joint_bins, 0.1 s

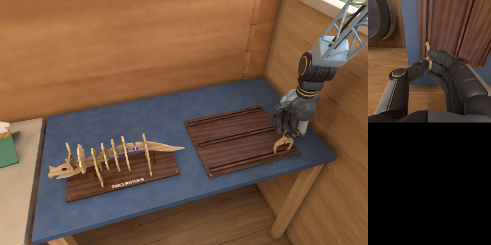R joints 9 45 -2 105 6 27 -23, 717 -121 115, 6 1 -100, 99 12 6, 1, tips 0 -12 175, 30 3 176, 0 12 179, -30 6 176. Torso joints 594. Camera 125 372 778, 72 -13 -68, -18 -98 -1

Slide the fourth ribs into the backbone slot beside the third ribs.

126 125 128 128 127 131 127 0 128 128 128 128 128 128 128 128 128 128 128 128 128
